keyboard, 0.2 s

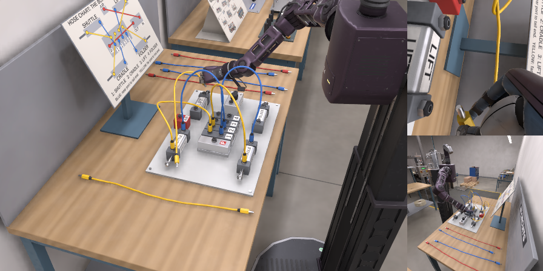R -7 868 1392, -44 61 66, -88 -14 -45, 4, tips 16 26 104, 14 48 106, 5 38 52, -8 37 47, -18 35 43. Base. Camera 1839, 0 64 77, 100 1 0

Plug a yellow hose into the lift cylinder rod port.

> x4
